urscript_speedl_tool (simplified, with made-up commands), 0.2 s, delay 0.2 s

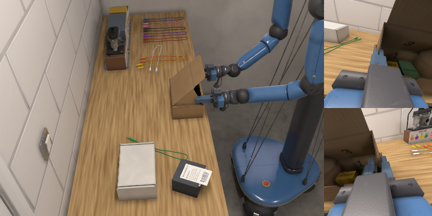R 114 1080 1476, -100 2 -6, -6 -1 100, 22. L 124 1081 1260, -100 2 -4, -4 0 100, 2. Base. Camera 2056, -3 67 74, 100 5 0

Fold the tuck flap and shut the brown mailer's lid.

right: speedl(in_tool([0.003, 0.000, -0.057, 0.00, 0.00, 0.00]), a=5)
right: rq_move(173)
left: speedl(in_tool([0.000, 0.000, 0.000, 0.00, 0.00, 0.00]), a=5)
left: rq_move(244)
set_base([0.000, 0.000, 0.00])
